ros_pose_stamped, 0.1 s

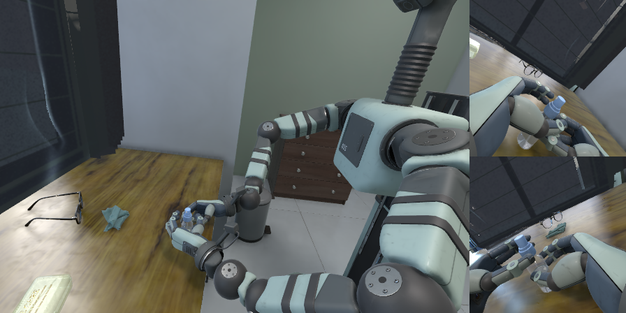R 553 153 49, 39 88 -26, 92 -40 1, 21, tips 13 21 105, 21 56 106, 4 54 105, -9 36 47. L 555 165 83, 23 -97 -2, -97 -23 -1, 40, tips 12 -14 104, 20 -66 106, 5 -66 105, -9 -35 50. Camera 434 624 464, 4 -92 -38, -99 -9 12
right_pose: {position: {x: 0.5526, y: 0.1525, z: 0.0485}, orientation: {x: -0.662, y: -0.438, z: -0.511, w: 0.331}}
right_gripper: {position: 0.0214}
right_thumb: {thumb_x: 0.0134, thumb_y: 0.0211, thumb_z: 0.1045}
right_index: {index_x: 0.0205, index_y: 0.0557, index_z: 0.1055}
right_middle: {middle_x: 0.0043, middle_y: 0.0545, middle_z: 0.1052}
right_ring: {ring_x: -0.0087, ring_y: 0.0362, ring_z: 0.0470}
left_pose: {position: {x: 0.5552, y: 0.1647, z: 0.0830}, orientation: {x: 0.556, y: -0.446, z: 0.551, w: 0.434}}
left_gripper: {position: 0.0395}
left_thumb: {thumb_x: 0.0125, thumb_y: -0.0137, thumb_z: 0.1044}
left_index: {index_x: 0.0200, index_y: -0.0660, index_z: 0.1055}
left_middle: {middle_x: 0.0050, middle_y: -0.0656, middle_z: 0.1051}
left_ring: {ring_x: -0.0087, ring_y: -0.0347, ring_z: 0.0504}

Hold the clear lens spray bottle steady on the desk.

right_pose: {position: {x: 0.5524, y: 0.1526, z: 0.0462}, orientation: {x: -0.662, y: -0.438, z: -0.510, w: 0.330}}
right_gripper: {position: 0.0066}
right_thumb: {thumb_x: 0.0154, thumb_y: 0.0511, thumb_z: 0.0925}
right_index: {index_x: 0.0178, index_y: 0.0381, index_z: 0.0994}
right_middle: {middle_x: 0.0043, middle_y: 0.0411, middle_z: 0.0987}
right_ring: {ring_x: -0.0087, ring_y: 0.0363, ring_z: 0.0470}
left_pose: {position: {x: 0.5547, y: 0.1643, z: 0.0848}, orientation: {x: 0.616, y: -0.455, z: 0.521, w: 0.377}}
left_gripper: {position: 0.0419}
left_thumb: {thumb_x: 0.0127, thumb_y: -0.0124, thumb_z: 0.1044}
left_index: {index_x: 0.0200, index_y: -0.0667, index_z: 0.1055}
left_middle: {middle_x: 0.0049, middle_y: -0.0664, middle_z: 0.1051}
left_ring: {ring_x: -0.0087, ring_y: -0.0340, ring_z: 0.0541}
